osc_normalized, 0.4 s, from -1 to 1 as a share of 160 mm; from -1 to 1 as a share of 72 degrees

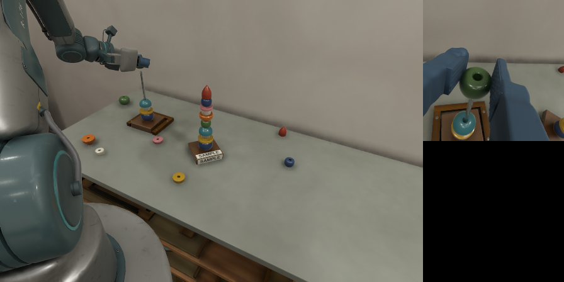R 666 333 1049, 86 -33 -40, -36 -93 0, 31. Base. Camera -17 -240 1352, 73 32 -60, 42 -90 4

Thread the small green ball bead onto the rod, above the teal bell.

[0.006, -0.002, -0.072, 0.002, -0.009, 0.008, 1.00, 0.000, 0.000, 0.000]
